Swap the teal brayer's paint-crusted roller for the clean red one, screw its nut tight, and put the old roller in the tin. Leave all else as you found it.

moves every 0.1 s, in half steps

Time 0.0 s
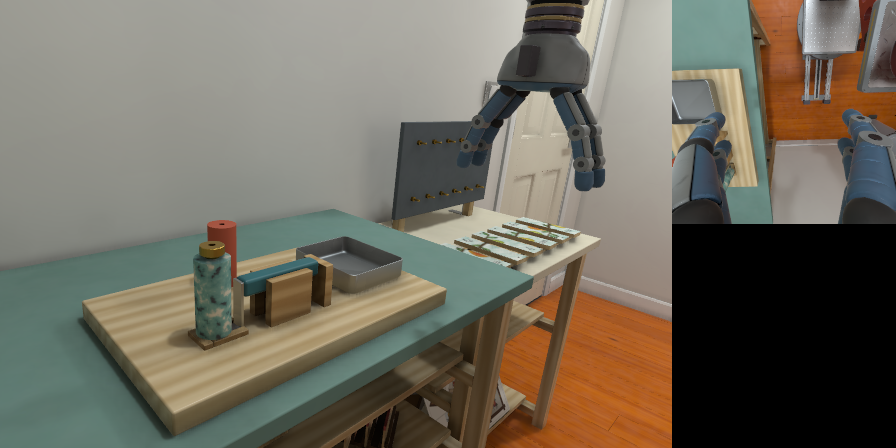C516 R561518391500600501569501427126t518426647i518574647m482574647r482426647e633411349

hold
B505500500
B518500500
B534500500
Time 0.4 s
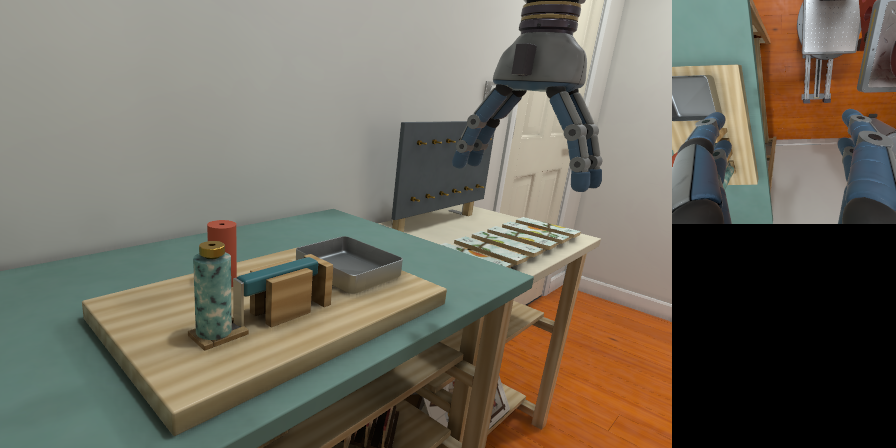C516 R558518387500600500569501427126t518426647i518574647m482574647r482426647e631411347

B547500499
B553501499
B551501499
B541500500
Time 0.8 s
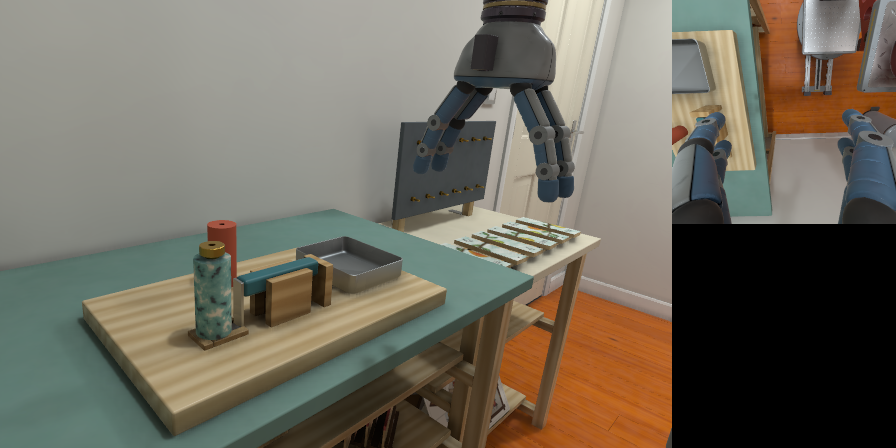C516 R542518373500600501569501427126t518426647i518574647m482574647r482426647e616411333

B525500500
hold
hold
hold
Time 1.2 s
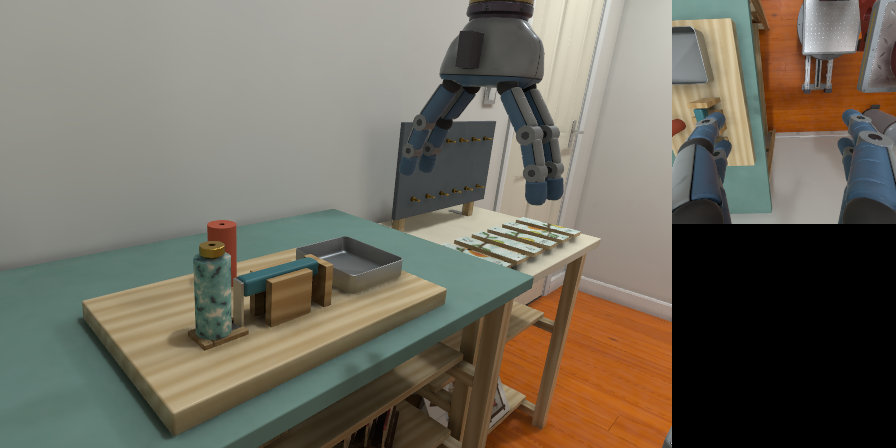C516 R540518370500600501569501427126t518426647i518574647m482574647r482426647e611411329

hold
hold
hold
R480498502500530500500t500503500i500498500m500498500r500502500
R456494506500564500500t500506500i500494500m500494500r500506500
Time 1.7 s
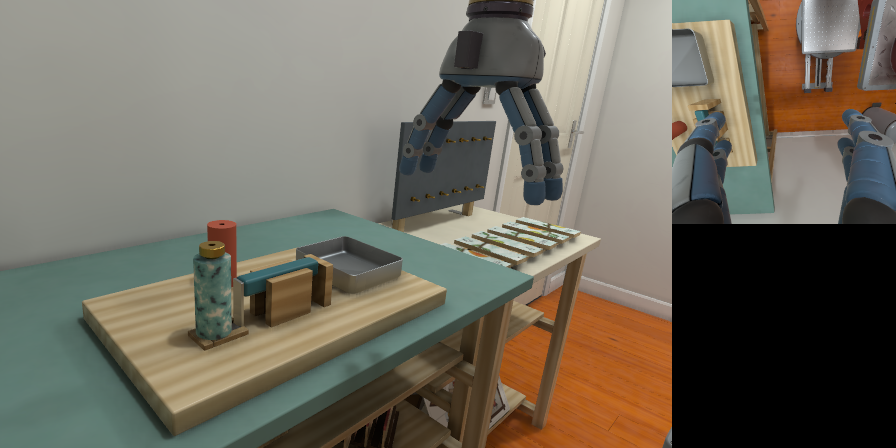C516 R538518370500600501563501422126t518427647i518573647m482573647r482427647e611411329

R440492508500592500500t500509500i500491500m500491500r500509500
R434492508500608500500t500510500i500490500m500490500r500510500
R430492509500614500500t500509500i500490500m500490500r500510500
R430490509500616500500t500507500i500490500m500490500r500510500
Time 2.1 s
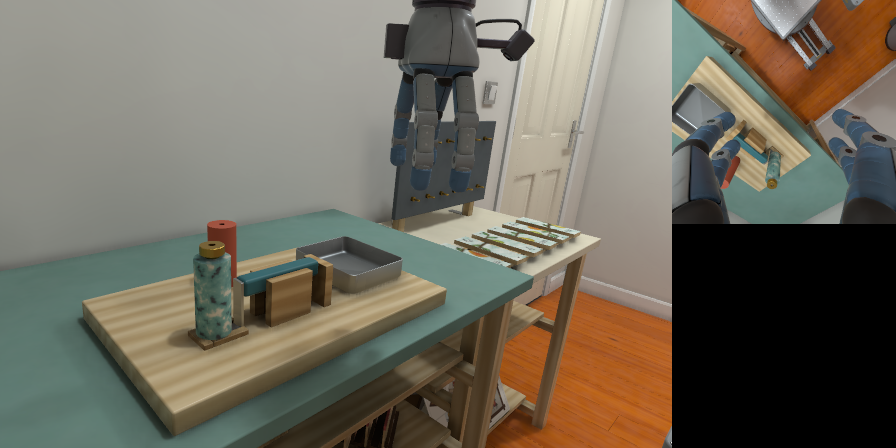C516 R525516372500600501494501400106t518439647i518561647m482561647r482439647e600413334

R430490509500616500500t500505500i500489500m500489500r500511500
R430492509500616500500t500505500i500489500m500489500r500511500
R430492509501616502500t500506500i500489500m500489500r500511500
R432490509501616502500t500507500i500489500m500489500r500511500
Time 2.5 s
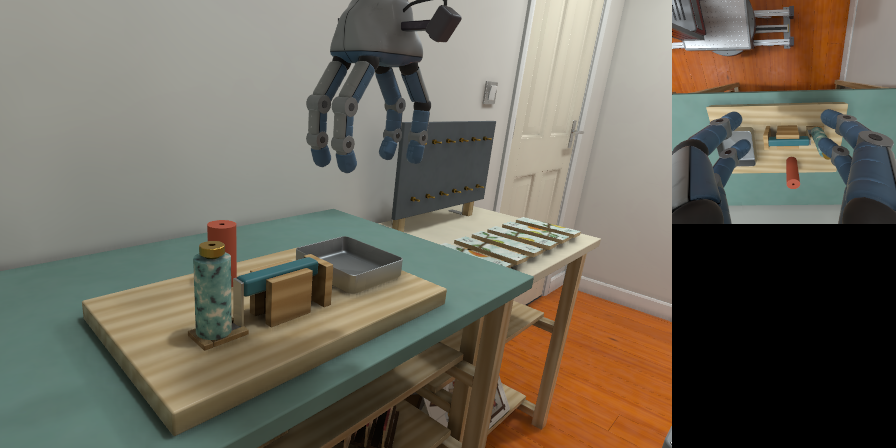C516 R510514374500600500421501439086t518446647i518548647m482548647r482452647e589416338

R432490509500616500500t500508500i500491500m500491500r500509500
R430492509500616500500t500508500i500496500m500496500r500504500
R430492509501618502500t500509500i500497500m500497500r500503500
R432492509501618502500t500500499i500495499m500495499r500505499
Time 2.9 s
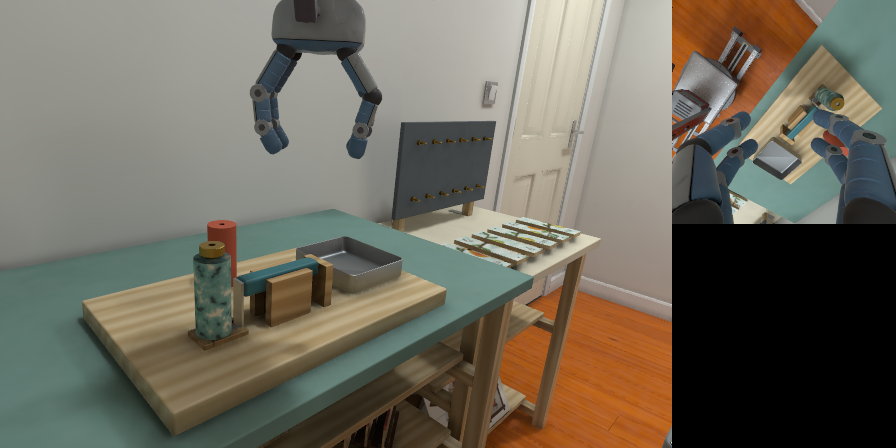C516 R495512376500600500402500519068t518457647i518540647m482540647r482460647e577420342

R432490509500616500500t500512498i500477495m500477495r500523495
R430492509500616500500t500502500i500499500m500499500r500501500
R430492509500616500500t500503500i500506501m500506501r500494501
R430492509500616500500i500511502m500511502r500489502
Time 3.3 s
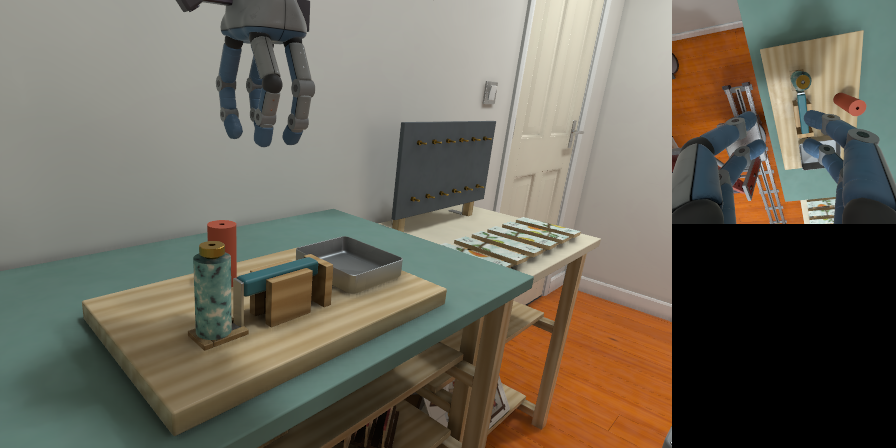C516 R480510378500600500450500587056t518462646i518533646m482533646r482467646e565427345

R430490509502616499500
R432490509502608499500
R440492508501576502500
R452496507501540502500
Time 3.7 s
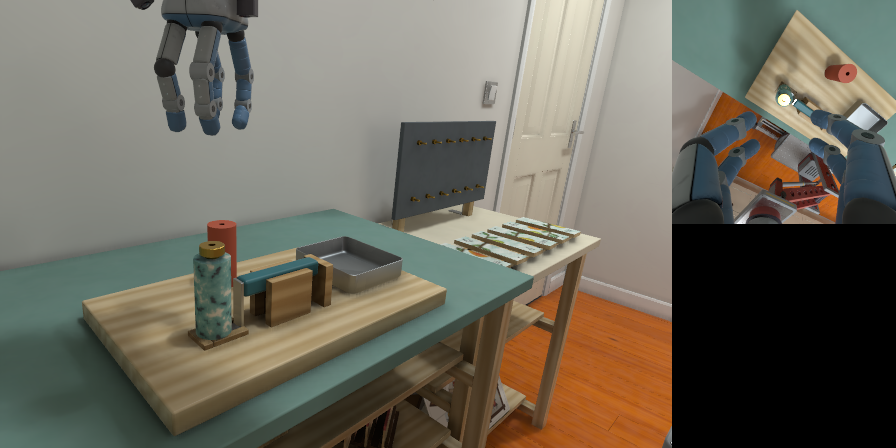C516 R466508380500600500521500598060t518462646i518538647m482538647r482462647e554435348

R474498503
hold
R500498500
R500500500500500500500
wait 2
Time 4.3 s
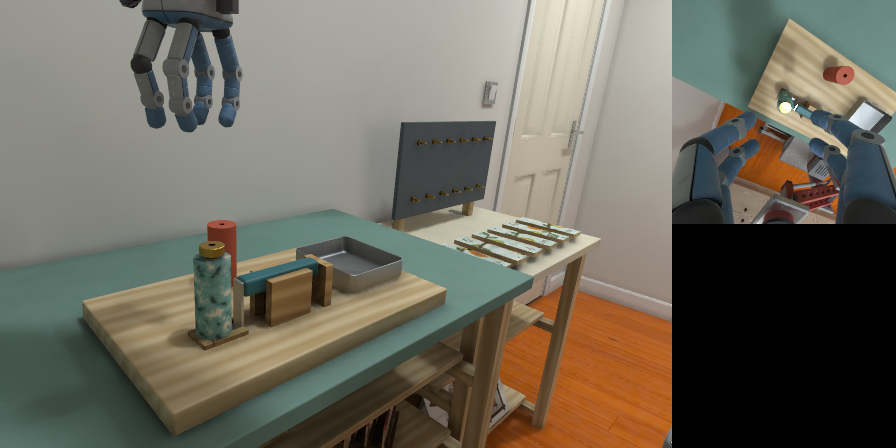C516 R463507380500600500527500596060t518462646i518538647m482538647r482462647e551437349

R504518499500472500500t500503500i500496500m500496500r500504500
R508538500500442500500t500505500i500495500m500495500r500505500
R510556499500418500500i500495500m500495500r500505500
R512562499498402501500t500505500i500495500m500495500r500505500
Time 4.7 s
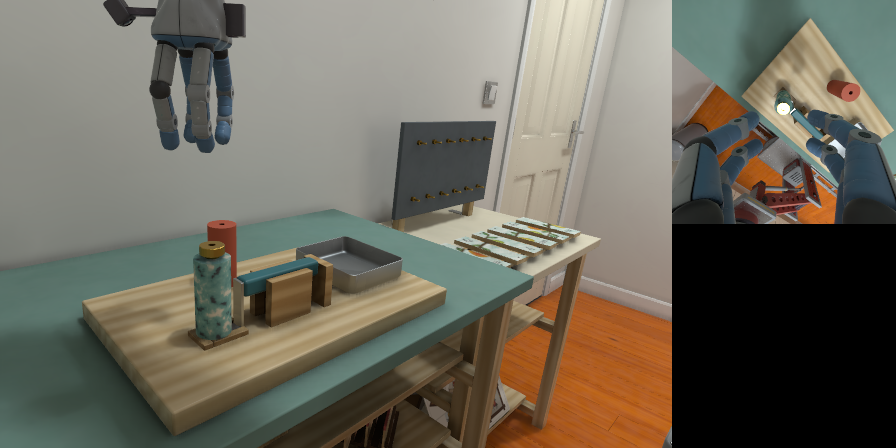C516 R464514380500600500491500600052t518466646i518534647m482534647r482466647e551437349

R512566499498394501500t500505500i500495500m500495500r500505500
R512564499501392502500
R510562497501398502500t500508498i500487497m500487497r500513497
R506558498500406500500t500501500i500499500m500499500r500501500
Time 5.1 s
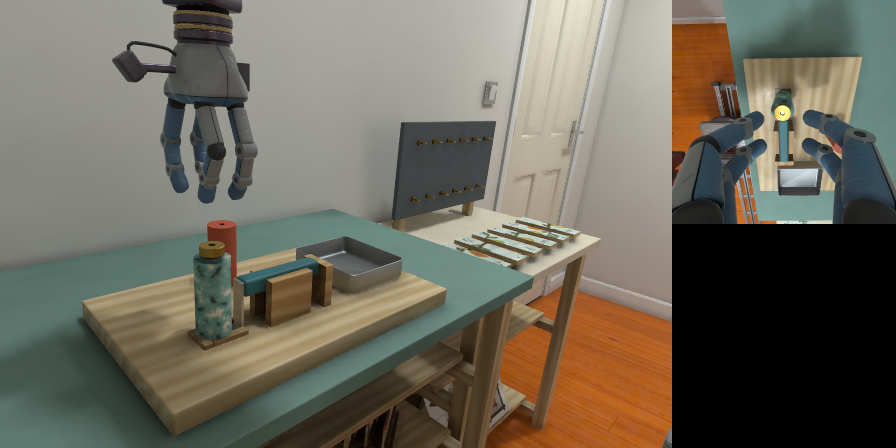C516 R466528380500600500424500565039t518472646i518527646m482527646r482473646e551438349

R502548499500422500500
R502534499500442500500
R502520499500468500500i500502500m500502500r500498500
hold
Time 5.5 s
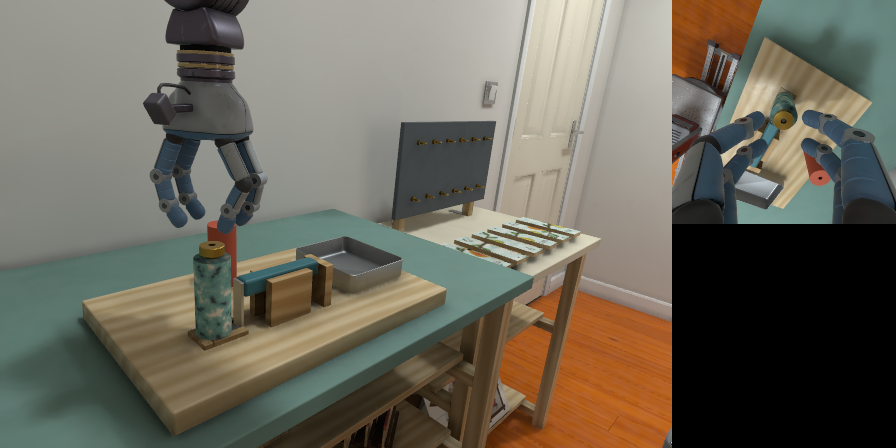C516 R467536380500600500404500527041t518472646i518528647m482528647r482472647e549439350

hold
hold
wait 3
R500510500t500503500i500497500m500497500r500503500
R500522500t500504500i500495500m500495500r500505500
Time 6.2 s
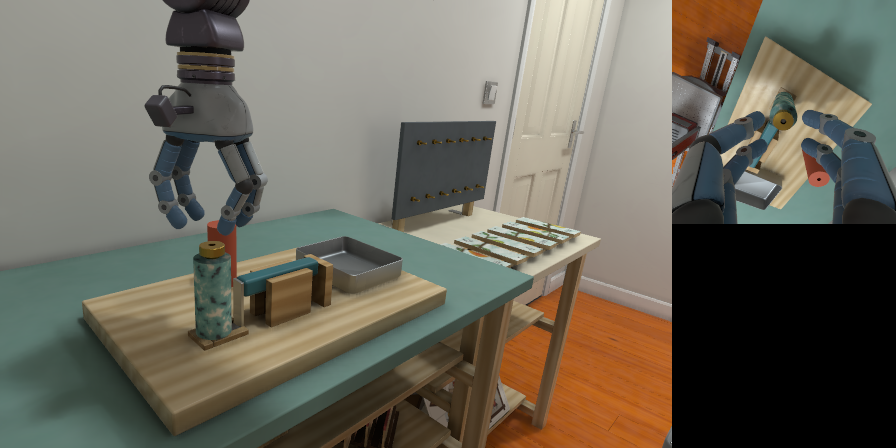C516 R467537380500600500404500527040t518472646i518528646m482528646r482472646e549440350

R500530500t500504500
R500530500t500504500i500496500m500496500r500504500
R502526499i500495499m500495499r500505499
R500522500t500500501i500499500m500499500r500501500
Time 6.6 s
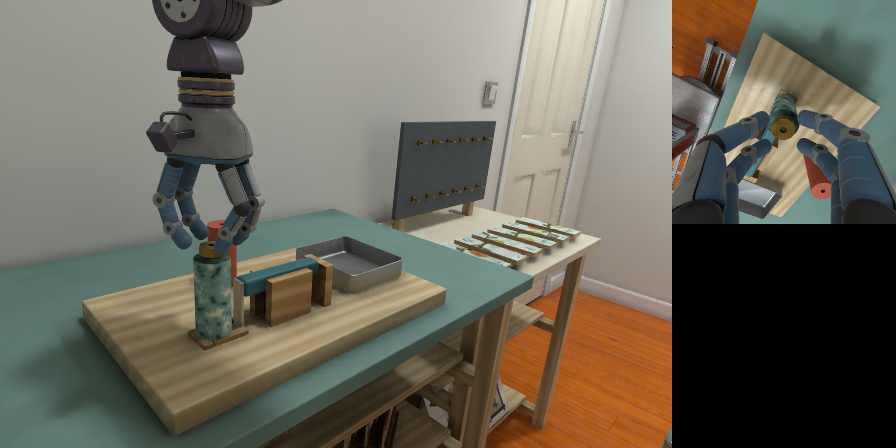C516 R467543380500600500404500527029t518477646i518522646m482522646r482478646e547441350

R500516500t500501500i500499500m500499500r500501500
R500512500t500505499i500494499m500494499r500506499
Rt500501500i500500501m500500501r500500501
R500502500
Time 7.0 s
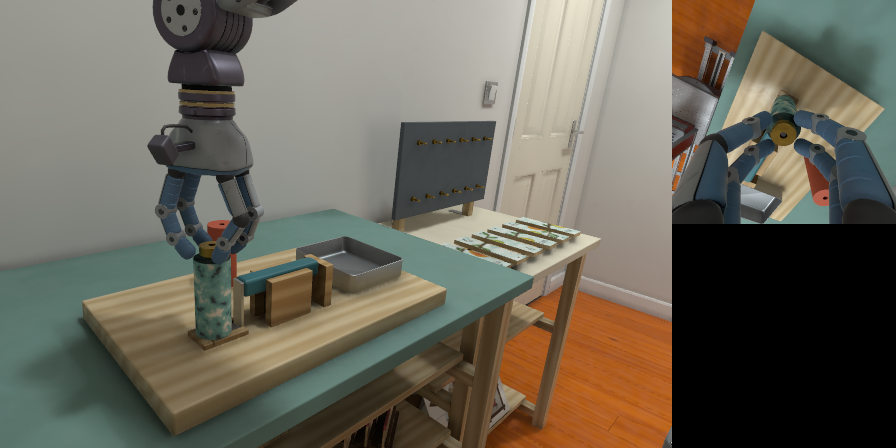C516 R467545380500600500404500527023t518480646i518519646m482519646r482481646e546442351

Ri500503501m500503501r500497501
hold
Rt500502500i500497500m500497500r500503500
Rt500505500i500494500m500494500r500506500
R500500500500498500500t500505500
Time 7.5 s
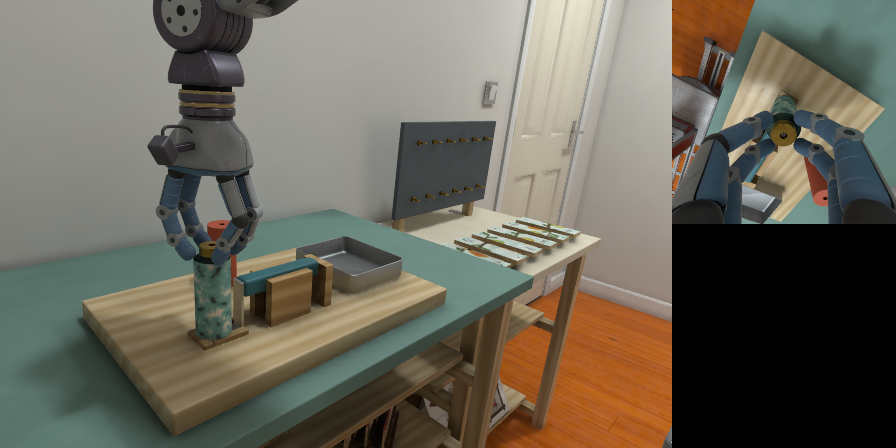C516 R467545380500600500404500527020t518482647i518518647m482518647r482482647e546442351

Rt500505500i500494500m500494500r500506500
R500500500500498500500t500505500i500494500m500494500r500506500
R500500500500498500500t500505500i500494500m500494500r500506500
R500500500500496500500t500505500
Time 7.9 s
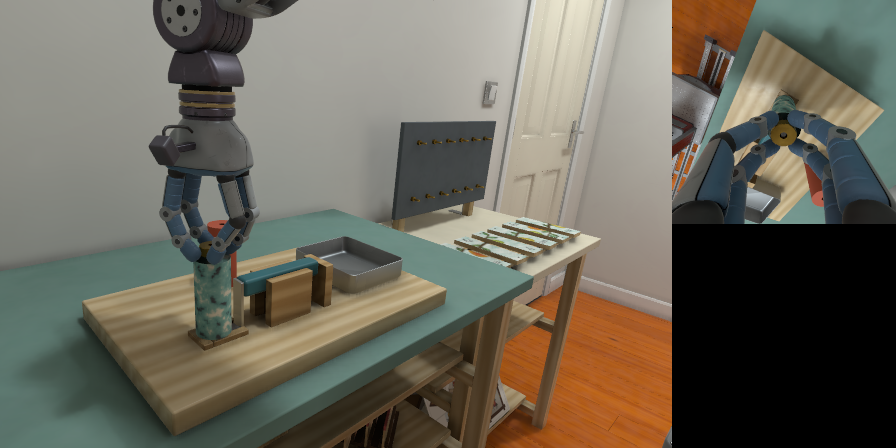C516 R467545380500600500403500525009t518487647i518512647m482512647r482488647e546442351

Rt500502499i500495498m500496498r500505498
R500500500498494501500t500505497i500491495m500491495r500510495
R500500500498488501500
R500500500500476500500t500506497i500491496m500491496r500510496
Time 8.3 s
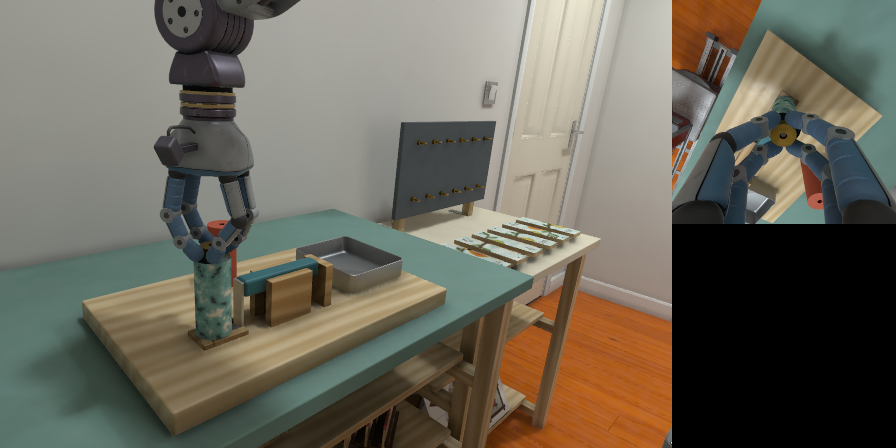C516 R467546380500600500402500518004t519489646i518509645m482509645r482491646e546442351

R500498500500442500500t500506498i500492497m500492497r500508497
R500498500500410500500m500493498
R500498500501394502500t499504499r500508497
R500498500501392502500t499503499i500490496m500494498r500510496
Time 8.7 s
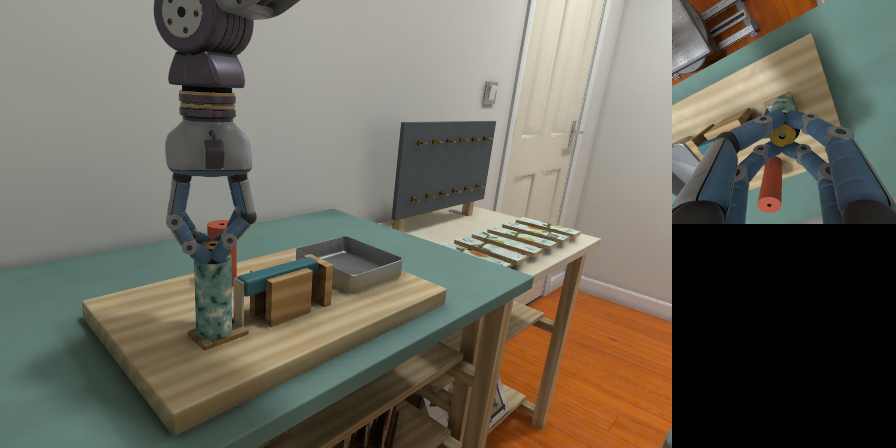C516 R467546380500600500410500456000t520495644i518509646m482501643r482492646e546442351

R501498502500392500500t499503499i500488496m500495498r500511496
R500498500500390500500t498502499i500487495m500496498r500513495
R500498500500388500500t498499501i500488496m500498499r500512496
R502498501500390500500t497496502i500491497m500501501r500508497
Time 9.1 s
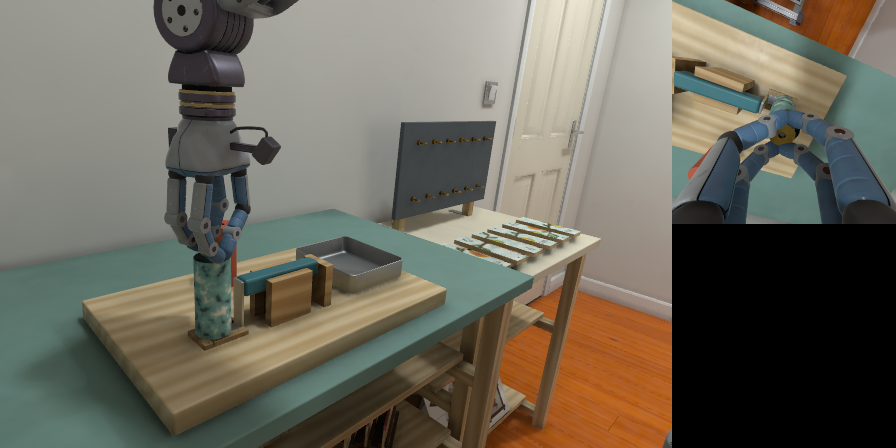C516 R467545380500600500469500405000t521498643i518510647m482500643r482492646e546442351

R501500502500390500500i500492497m500502501r500507497
R501500502500390500500t498496502i500493498m500502501r500505498
R501500502500390500500i500494498m500503501r500503499
R501500502500390500500t498496502i500495499r500502500
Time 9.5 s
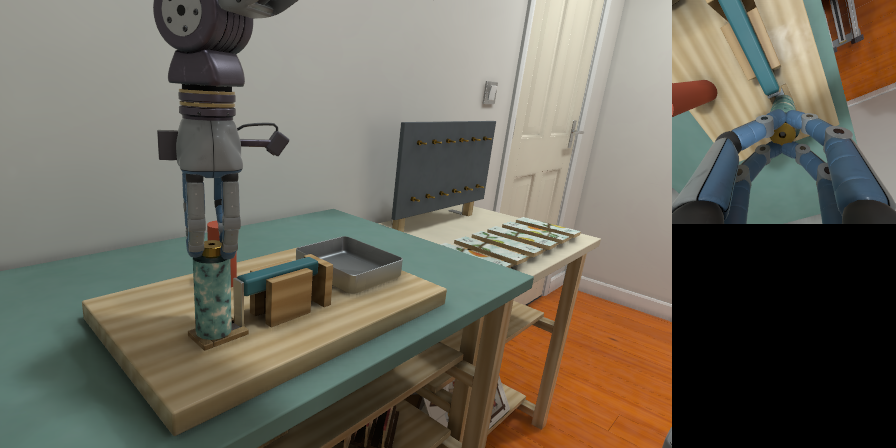C516 R467545380500600500546500411000t521495645i518509647m482502644r482494646e546442351

R501500502500390500500i500496499m500503502r500501500
R501500502500398500500m500503502
R501500502500436500500i500497498
R501500502500476500500t498497501m500504501r500500499
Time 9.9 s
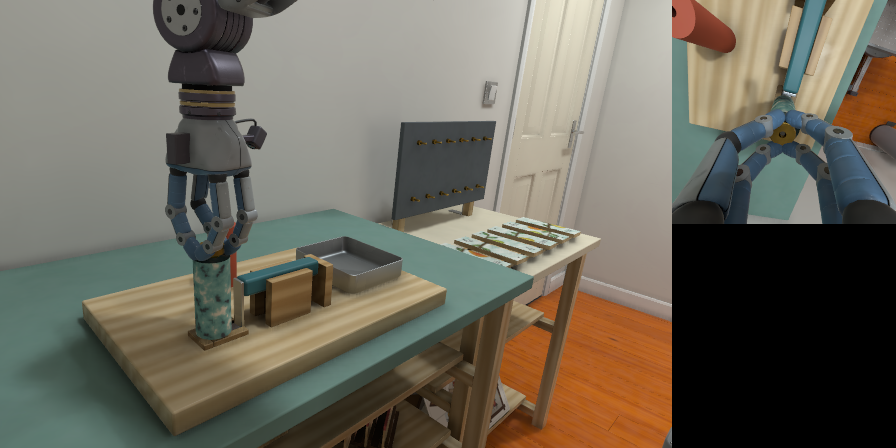C516 R467545380500600500587500451000t520494645i518509647m482503645r482494646e546442351

Ri500497499
hold
hold
R498500501t499496501i500500499m500506502r500498500
Rt499493501i500504499m500510502r500493501
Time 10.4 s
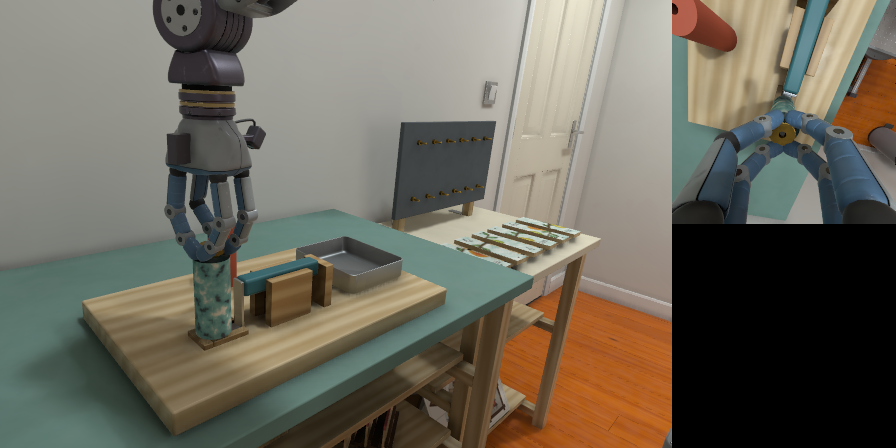C516 R467545380501600500588500452002t520492646i518510647m482506645r482493646e546442351

R498500501498504501500t499491502i500507500m500512502r500491501
R501500502499508502500t499492501m500510501r500490501
R501500502500514500500t498494500i500505500m500505500r500492500
R500500500500526500500t499498500i500502500m500502500r500497500
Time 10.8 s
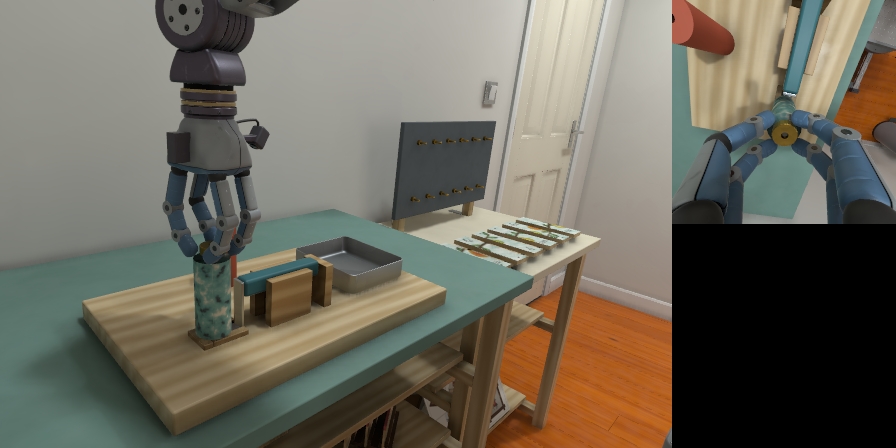C516 R467545380500600500584500445018t519482647i518517647m482517646r482483646e546442351

R499502498500560500500t499500500
R500500500500594500500t500501500r500501500
R500500500502610499500
R500500500501614498500
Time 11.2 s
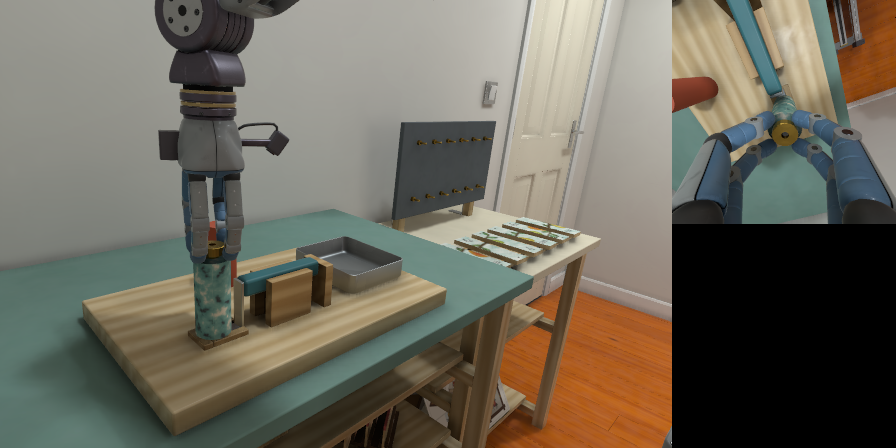C516 R467545380500600501531501405018t518483647i518517647m482517646r482483647e546442351

R499500498500616500500
R500500500500616500500
R500498500500614500500
R500500500500614500500
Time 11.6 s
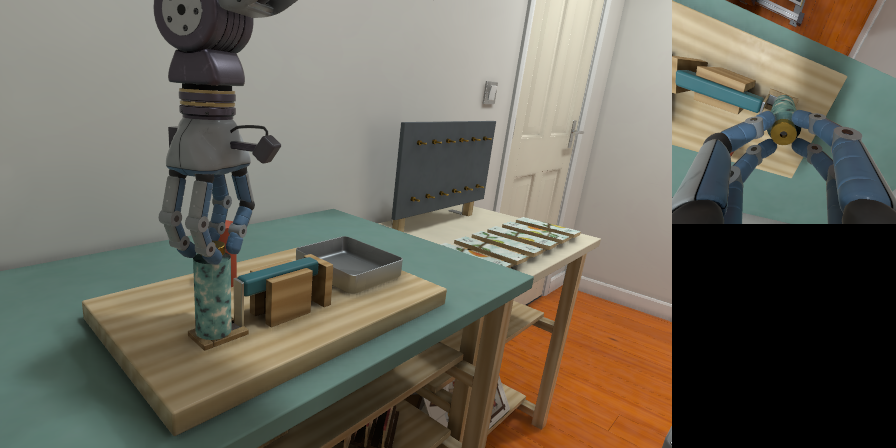C516 R467545380500600500450500413018t518483647i518517647m482517646r482483647e546442351

R500502500500614500500
R500500500500614500500
R500500500500614500500
R500500500500614500500
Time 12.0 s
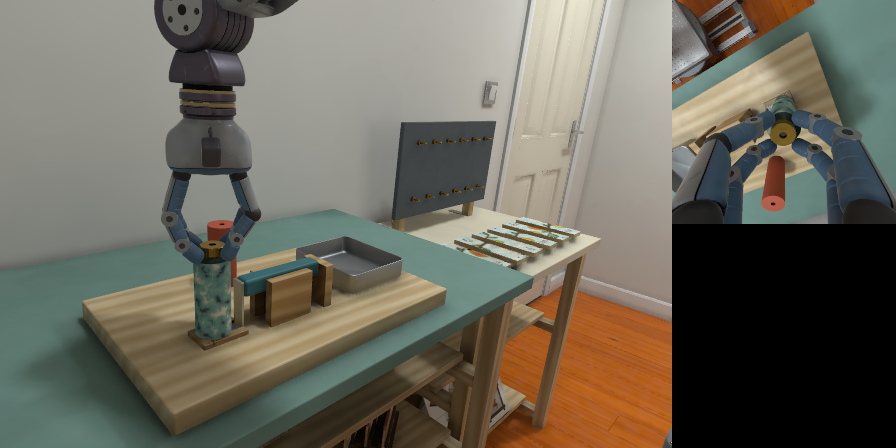C516 R467545380500600500402500479018t518483647i518517647m482517646r482483647e546442351

R500500500499614498500
R500500500499616498500
R500500500500616500500
R500500500500614500500
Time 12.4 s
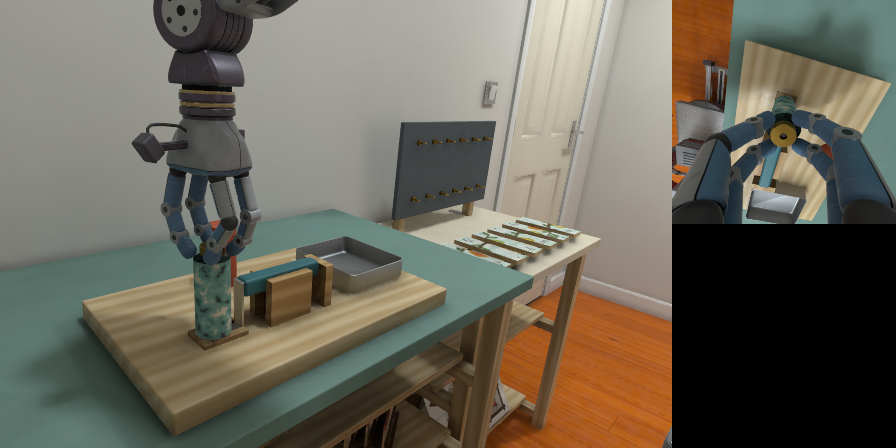C516 R467545380500600500419500558018t518483647i518517647m482517646r482483647e546442351

R500500500502614499500
R500500500502614499500
R500500500500614500500
R500500500500614500500
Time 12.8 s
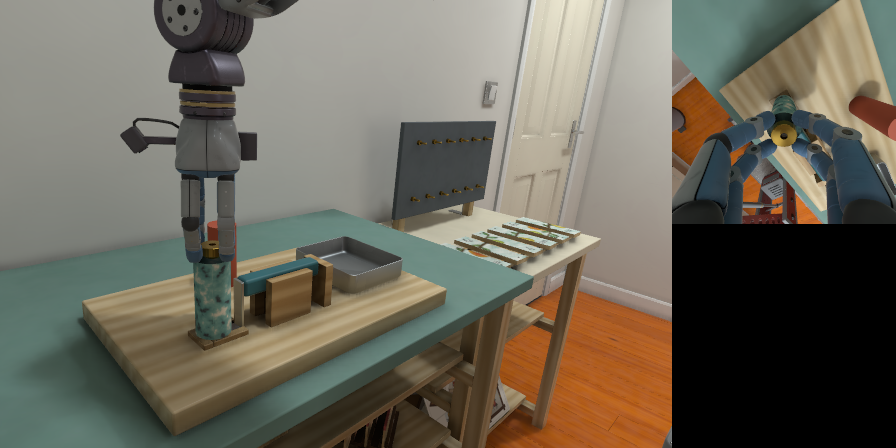C516 R467545380500600500489500599018t518483647i518517647m482517646r482483647e546442351

R500500500500614500500
R500500500502614499500
R501500502500616500500
R500500500500616500500
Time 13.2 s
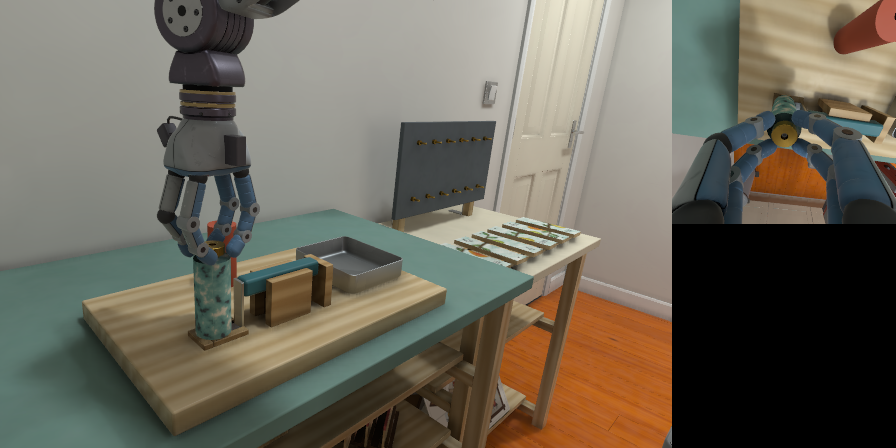C516 R467545380500600500567500575018t518483647i518517647m482517646r482483647e546442351

R500500500500614500500
R499500498501614498500
R500500500499614498500
R500500500500606500500
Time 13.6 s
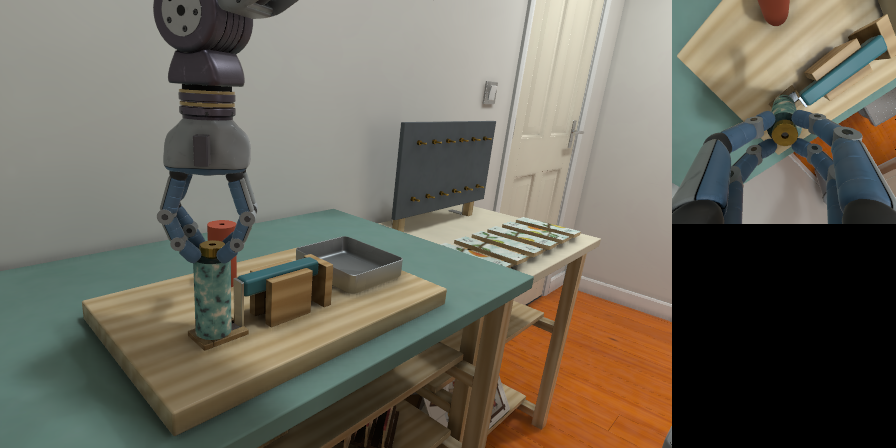C516 R467545380500600500600500502018t518483647i518517647m482517646r482483647e546442351

R500500500500568500500
R500500500500526500500
R500500500
hold
Rt500502500i500498500m500499500r500502500
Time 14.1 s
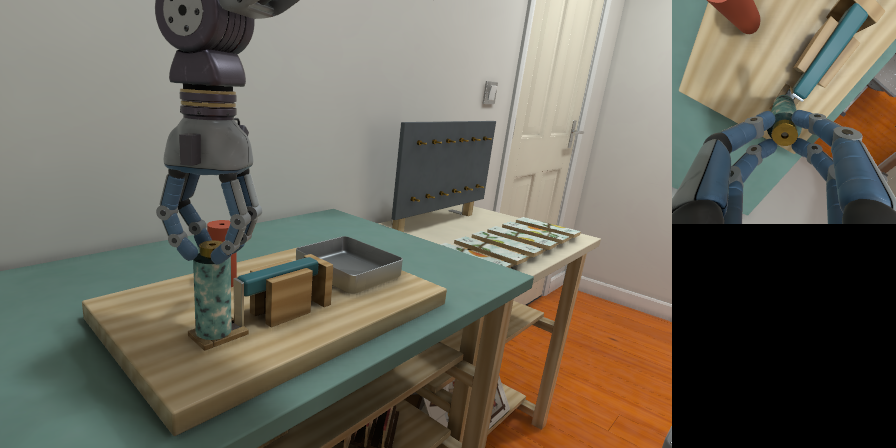C516 R467545380500600500598500481018t518483647i518517647m482517646r482483647e546442351

Rt500505500i500494500m500495500r500505500
R500500500500498500500t500505500
R500500500500496500500t500505500i500494500m500495500r500505500
R500500500500494500500t500502499i500496498m500498499r500503499
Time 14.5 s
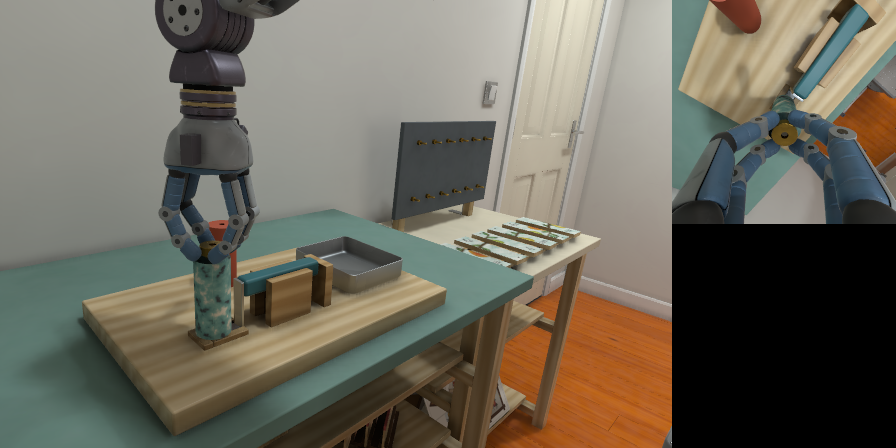C516 R467545380500600500598500483008t518488647i518512647m482512647r482488647e546442351

R500500500500488500500t500505498i500491496m500492497r500507497
R500500500500474500500t500506497i500489495m500491496r500509496
R500500500500440500500
R500498500500406500500
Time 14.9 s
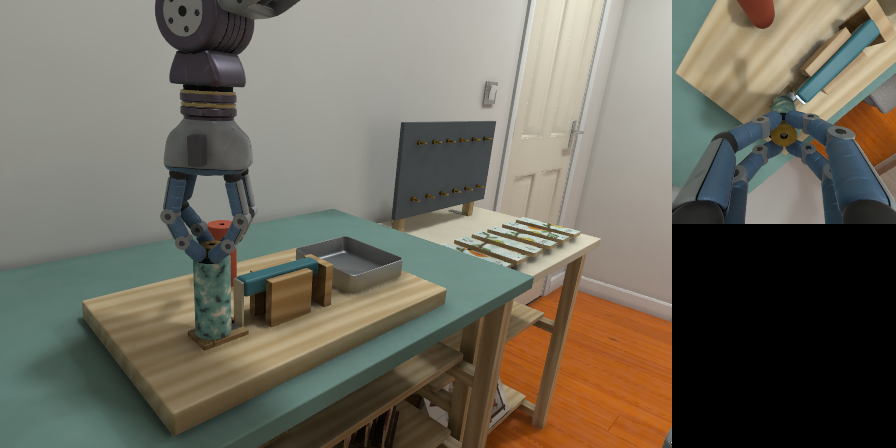C516 R467545380500600500600500506003t519491645i518509646m482509645r482491645e546442351

R500498500500390500500i500492497
R498498501501386502500t500505498i500491496m500493497r500508497
R498498501501386502500t500506497i500489495m500491496r500509496
R500498500500386500500i500488495m500490496r500510496
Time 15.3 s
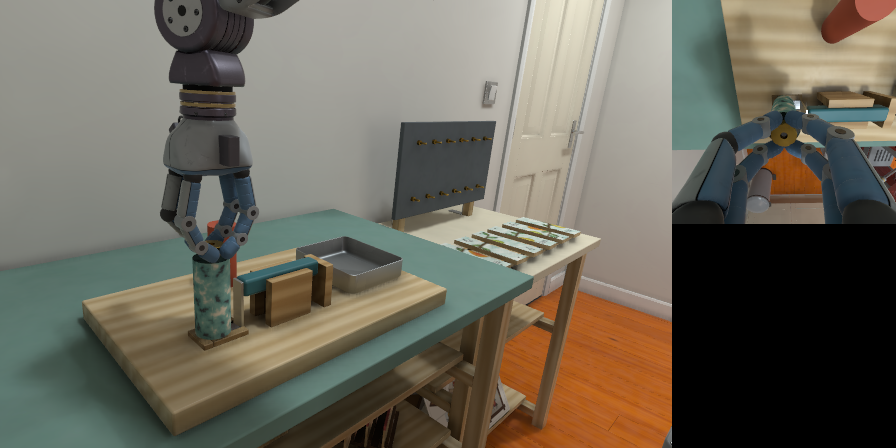C516 R467545380500600500564500576002t519491645i518509646m482509645r482491645e546442351

R500498500498384501500t500506498
R500498500498384501500
R500498500500386500500
R500498500500386500500
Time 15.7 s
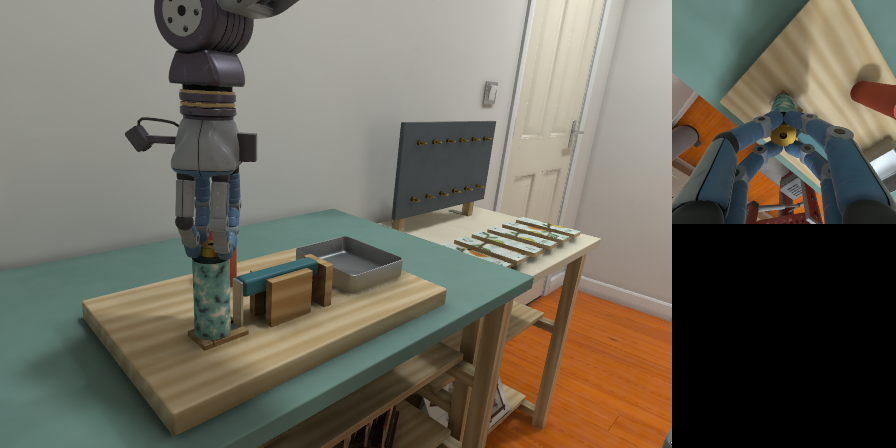C516 R467545380500600500486500599000t519492645i518508646m482508645r482491645e546442351

R500498500500386500500
R500500500498386501500
R500498500498384501500
R500498500500384500500
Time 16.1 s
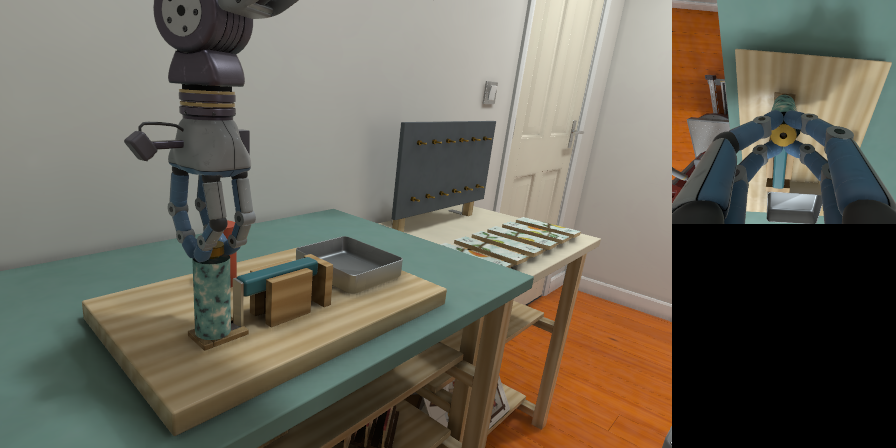C516 R467545380500600500417500556000t519492645i518508646m482507645r482491645e546442351

R500498500501386502500
R500500500498386501500
R500498500500386500500
R500500500500386500500
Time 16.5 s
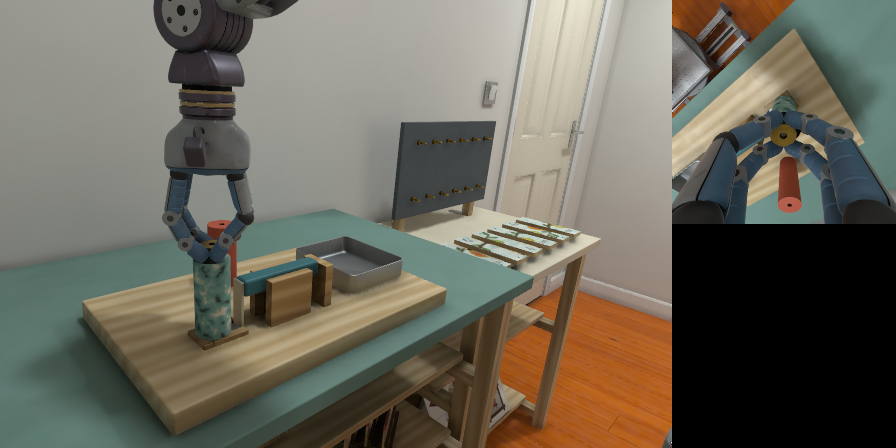C516 R467545380500600500403500476000t519492645i518508646m482507645r482491645e546442351

R500500500500384500500
R500500500498384501500
R500498500498386501500
R500498500500386500500
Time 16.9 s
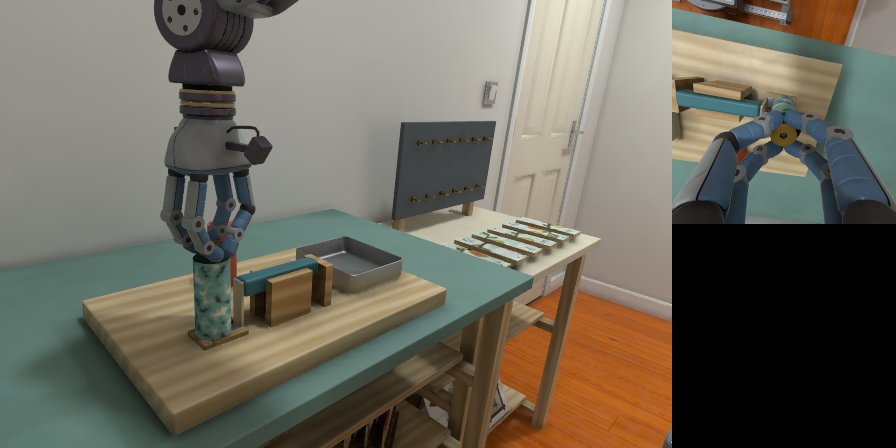C516 R467545380500600500452500412000t519492645i518508646m482507645r482491645e546442351

R500500500501384502500
R500498500501384502500
R500498500500386500500
R500500500500386500500
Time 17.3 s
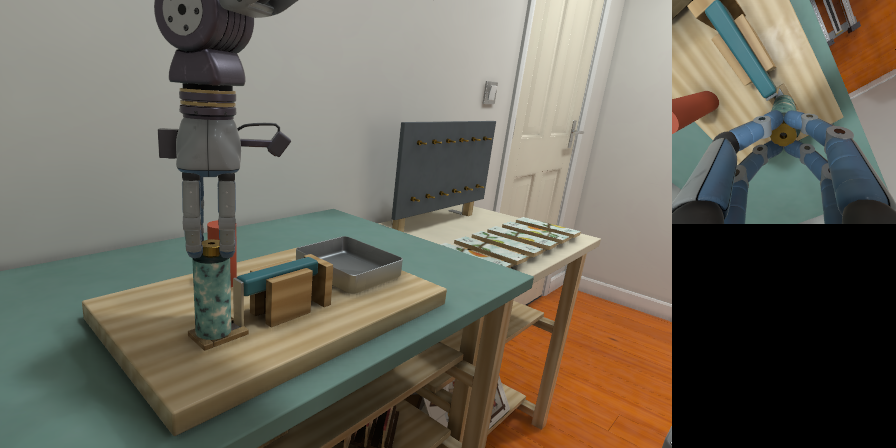C516 R467545380500600500534500406000t519492645i518508646m482507645r482491645e546442351

R500500500500386500500
R500498500500392500500
R500500500500432500500
R500500500500474500500
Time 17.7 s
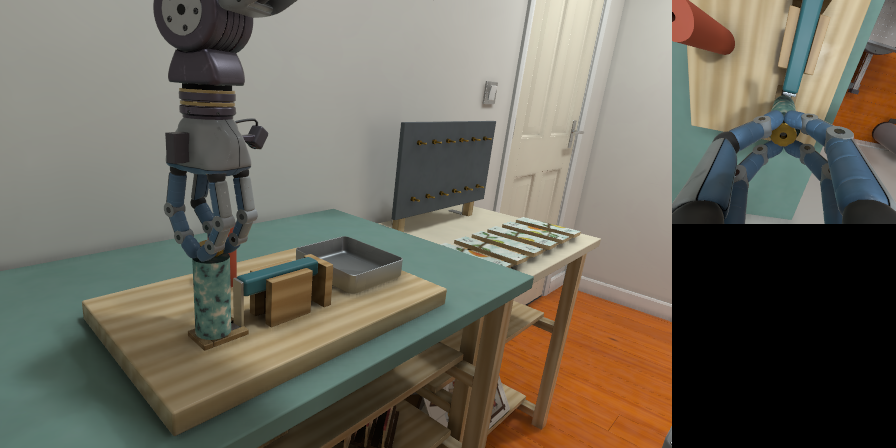C516 R467545380500600500587500450000t519492645i518508646m482507645r482491645e546442351

Rt499504498i500491496m500493497r500508496
Rt499502499i500493497m500495498r500507497
Rm500496498r500506498
Rt499500499i500497498m500499499r500503498
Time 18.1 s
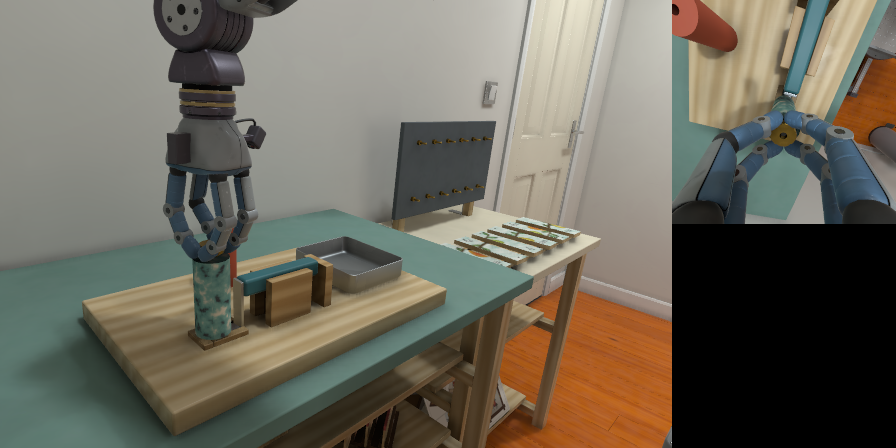C516 R467545380500600500588500452001t519492645i518508646m482508645r482491645e546442351

R500500500500502500500t499496500i500503500m500504500r500497500
R500500500500504500500t499493501i500507501m500508501r500493501
R500500500500506500500t500493502i500507501m500508502r500493502
R500500500500512500500t500495501i500507501m500507502
